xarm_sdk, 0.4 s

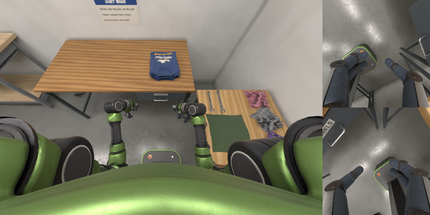R 427 -136 922, 17 0 -99, -56 -82 -10, 59, tips 0 -39 145, 12 37 146, -12 38 146. L 426 208 932, 5 0 -100, 77 -64 4, 39, tips 0 29 146, 12 -27 147, -12 -28 147. Base. Head 0 63. Camera 95 0 1663, 45 0 -89, 0 -100 0
right.set_servo_cartesian([427.4, -136.3, 922.2, -174.4, -7.9, -35.0])
right.set_gripper_position(398)
right.move_thumb(0.0, -38.5, 145.3)
right.move_index(11.5, 37.2, 146.2)
right.move_middle(-11.5, 38.0, 146.4)
left.set_servo_cartesian([425.9, 208.1, 931.8, 177.6, -1.6, 50.6])
left.set_gripper_position(263)
left.move_thumb(0.0, 28.7, 145.8)
left.move_index(11.5, -27.4, 146.9)
left.move_middle(-11.5, -27.5, 146.7)
base.move(0.0, 0.0, 0.0)
head.move(-0.1, 63.0)

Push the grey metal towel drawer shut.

finish()
